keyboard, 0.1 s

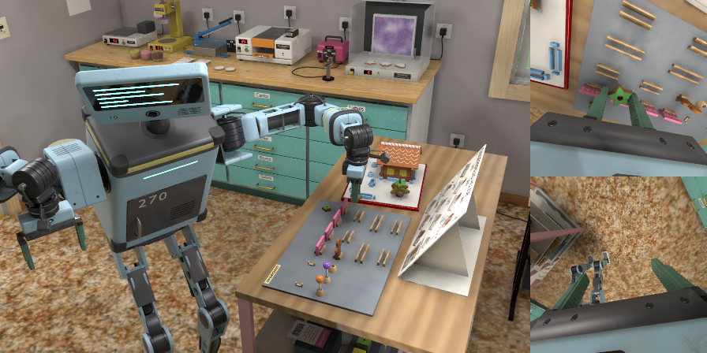R -524 751 1008, 0 100 0, -83 0 -56, 110. L 255 897 1466, 0 100 0, -29 0 -96, 37. Base. Camera 1012, -2 49 87, 100 4 0

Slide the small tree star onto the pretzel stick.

L> d16 r3 w17 e2 x36
